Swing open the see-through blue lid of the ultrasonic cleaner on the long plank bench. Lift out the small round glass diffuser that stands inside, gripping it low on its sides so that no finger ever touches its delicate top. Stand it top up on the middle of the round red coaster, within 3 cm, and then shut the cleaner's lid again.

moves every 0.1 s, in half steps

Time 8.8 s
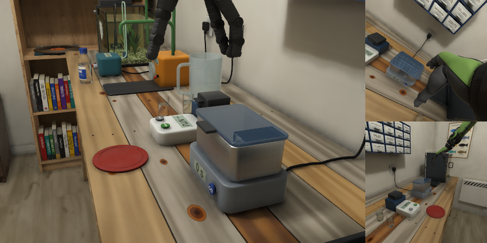C522 R503522368500600500594500533096t515488623i521606624m504606625r487607622e432422348

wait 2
Ri501500500r500489501
Ri502500500m501500500r500458494
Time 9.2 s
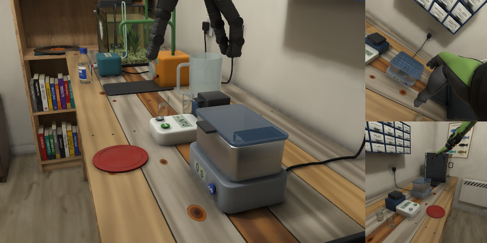C522 R503522368500600500594500533096t515488623i521606624m504606625r487607622e432422348

Rm502500500r502436467
Rm502500500r503447447
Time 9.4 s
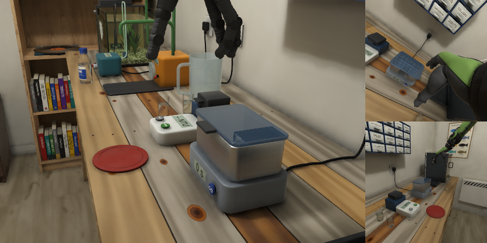C522 R503522368500600500594500533096t515488623i522605624m504606625r487580621e432422348

Ri501500500r502475456
Rr501495477
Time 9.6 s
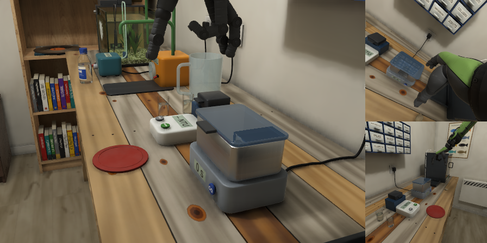C522 R503522368500600500594500533096t515488623i523606624m506606625r490540575e432422348

Rr500499493
Rt500501500i500499500m500499500r500500495
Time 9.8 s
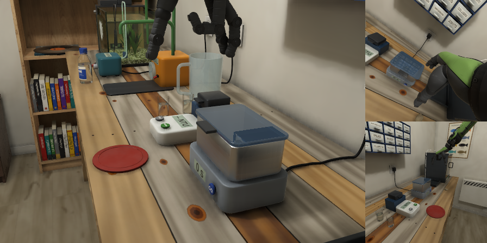C522 R503522368500600500594500533096t515488623i524605624m506606625r490539570e432422348

R490496494503500497500t500509501i500488501m500491500r500501496
R476490484510498491500t500511501i500485501m500488500
